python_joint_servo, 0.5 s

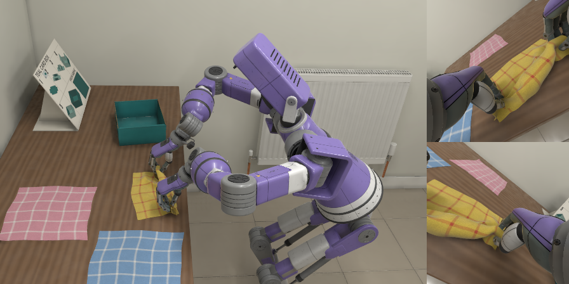R joints 132 44 -105 117 51 -70 83, 555 -115 28, 1 0 -100, 100 0 1, 0, tips 18 49 119, 21 63 125, 4 58 125, -12 56 122. L joints 137 38 -110 120 52 -71 93, 532 78 27, 1 -1 -100, -100 0 -1, 0, tips 16 -34 124, 21 -48 125, 5 -46 125, -13 -47 122. Torso joints 272. Base. Camera 551 1277 1051, -11 -84 -54, -99 10 6
right.servo_j([2.310, 0.773, -1.831, 2.044, 0.898, -1.226, 1.446])
right.gripper.move(0.000)
right.move_thumb(0.018, 0.049, 0.119)
right.move_index(0.021, 0.063, 0.125)
right.move_middle(0.004, 0.058, 0.125)
right.move_ring(-0.012, 0.056, 0.122)
left.servo_j([2.391, 0.664, -1.926, 2.102, 0.901, -1.246, 1.620])
left.gripper.move(0.000)
left.move_thumb(0.016, -0.034, 0.124)
left.move_index(0.021, -0.048, 0.125)
left.move_middle(0.005, -0.046, 0.125)
left.move_ring(-0.013, -0.047, 0.122)
torso.move(0.272)
base.move(0.000, 0.000, 0.000)

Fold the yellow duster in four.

right.servo_j([2.426, 0.788, -1.775, 2.053, 1.013, -1.275, 1.388])
right.move_thumb(0.018, 0.065, 0.111)
right.move_index(0.020, 0.045, 0.119)
right.move_middle(0.004, 0.050, 0.121)
left.servo_j([2.511, 0.668, -1.856, 2.092, 1.037, -1.300, 1.546])
left.move_thumb(0.019, -0.067, 0.109)
left.move_index(0.019, -0.029, 0.116)
left.move_middle(0.005, -0.037, 0.120)
left.move_ring(-0.013, -0.048, 0.122)
